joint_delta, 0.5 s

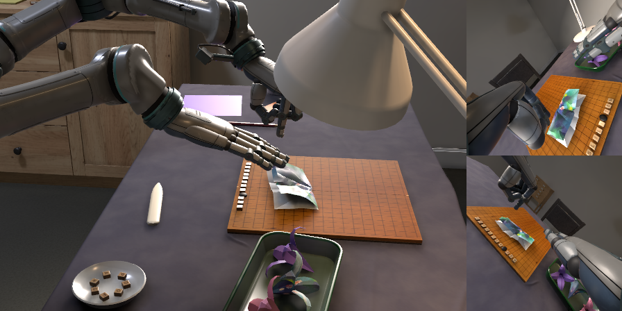R joints 101 11 89 78 -91 -69 65, 622 137 836, 12 7 -99, 87 48 14, 27, tips 56 104 74, 27 140 92, 5 151 96, -18 142 92, -40 120 81. L joints 139 59 38 87 -58 -46 20, 652 334 847, 13 -7 -99, -97 17 -14, 0, tips 22 -45 80, 18 -50 119, 6 -36 87, -9 -31 78, -19 -32 71. Torso joints 580. Camera 964 -618 1255, -35 84 -42, 92 39 0

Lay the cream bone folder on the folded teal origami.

R551670499665537422593500m500500500r500500500 L679435374690362418911500t500500499i500501500m501500500r500500500l500500500
